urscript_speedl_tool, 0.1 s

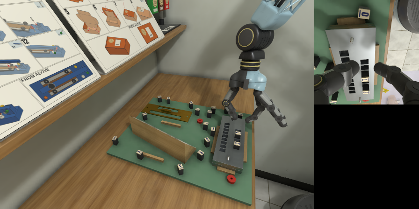R 287 418 500, -5 97 -24, 87 -8 -48, 24, tips 0 -25 175, 30 124 158, 0 23 178, -30 123 158. Camera 511, -4 56 83, 100 8 0

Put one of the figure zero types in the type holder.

speedl(in_tool([0.223, -0.028, -0.003, 0.06, 0.56, 0.16]), a=5)
rq_move(214)
set_thumb([0.000, 0.000, 0.000])
set_index([0.000, 0.006, -0.010])
set_middle([0.000, 0.000, 0.000])
set_ring([0.000, 0.000, 0.000])
